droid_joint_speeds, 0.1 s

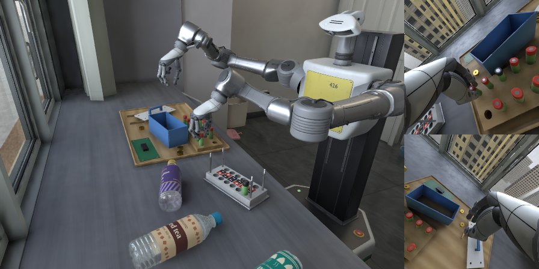R joints 57 82 -28 113 77 -86 43, 628 -417 205, 0 0 -100, 100 0 0, 22, tips 15 31 134, 26 69 135, 7 69 135, -11 43 72. L joints 89 22 -73 102 53 -90 89, 627 -132 65, 0 1 -100, -99 13 0, 11, tips 16 -36 134, 26 -62 135, 7 -64 136, -11 -43 71. Torso joints 484. Base. Camera 1076 702 521, -43 -79 -43, -88 48 0

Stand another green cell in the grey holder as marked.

[0.00, 0.00, 0.00, 0.00, 0.00, 0.00, 0.00, 0.79, 0.000, 0.000, 0.000, 0.000, 0.000, 0.000, 0.000, 0.000, 0.000, 0.000, 0.000, 0.000, 0.00, 0.00, 0.00, 0.00, 0.00, 0.00, 0.00, 1.00, 0.002, 0.015, 0.002, 0.000, 0.000, 0.000, 0.000, 0.000, 0.000, 0.000, 0.000, 0.000, 0.000, 0.000, 0.000, 0.00]
